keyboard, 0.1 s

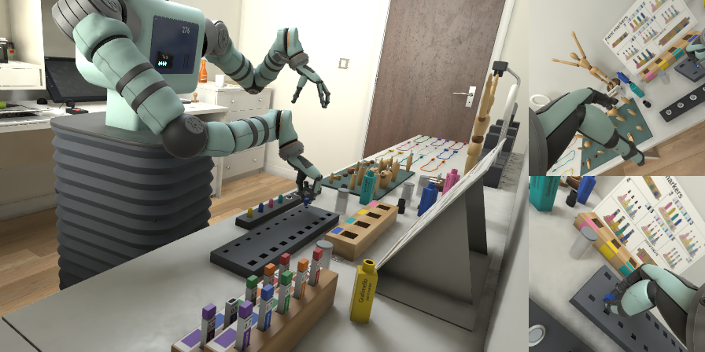R 142 343 950, 0 100 0, 83 0 -56, 0, tips 13 30 104, 14 48 105, 6 37 56. L 152 130 1240, 0 100 0, -91 0 40, 81, tips 13 10 103, 18 -89 104, 3 -90 105. Base. Camera 396, 3 29 96, 100 -10 0

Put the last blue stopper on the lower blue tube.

R> a7 r4 s22
